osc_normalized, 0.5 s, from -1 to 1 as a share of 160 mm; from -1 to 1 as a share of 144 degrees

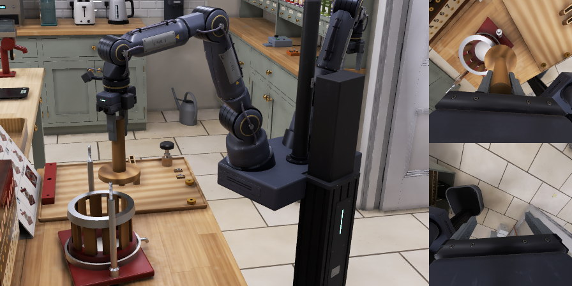R 182 -567 1166, 0 0 -100, 0 -100 0, 110. L 77 649 1187, 1 0 -100, 33 -94 1, 35. Base. Camera -1118 1427 1704, 68 -64 -36, -68 -73 3

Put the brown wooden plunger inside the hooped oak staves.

[-0.001, 0.006, 0.003, 0.000, 0.000, 0.000, -1.00, -0.190, 0.462, -0.127, 0.000, 0.000, 0.000, 1.00, 0.000, 0.000, 0.000]
